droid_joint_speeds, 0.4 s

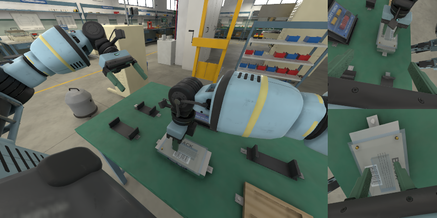R joints 134 -8 -99 82 -75 82 -3, 435 124 916, -1 0 -100, 100 1 -1, 46. L joints -44 106 93 90 142 -90 115, 474 349 1086, -2 -76 -65, -100 1 2, 110. Torso joints 357. Base. Camera 204 46 1269, 66 41 -63, 53 -85 0

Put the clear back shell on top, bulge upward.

[0.18, 0.52, 0.14, 0.54, 0.10, 0.14, 0.04, 0.27, 0.00, 0.00, 0.00, 0.00, 0.00, 0.00, 0.00, 0.00, 0.000, 0.000, 0.000, 0.000]
